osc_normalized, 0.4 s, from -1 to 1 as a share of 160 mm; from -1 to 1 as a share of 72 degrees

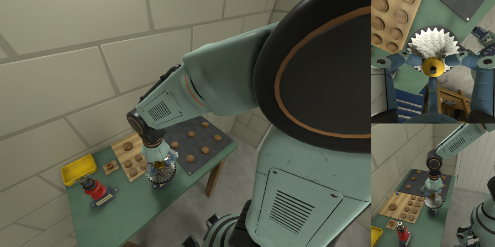R 321 89 141, 0 -1 -100, -100 -9 0, 45, tips 0 -30 132, 27 15 132, -26 15 133. Base. Camera 40 163 645, 57 -40 -71, -58 -82 0

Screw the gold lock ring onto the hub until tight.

[0.000, 0.000, 0.000, 0.000, 0.000, 0.000, 0.49, 0.000, 0.020, 0.003, -0.016, -0.009, -0.001, 0.024, -0.011, 0.001, 0.000, 0.000, 0.000]
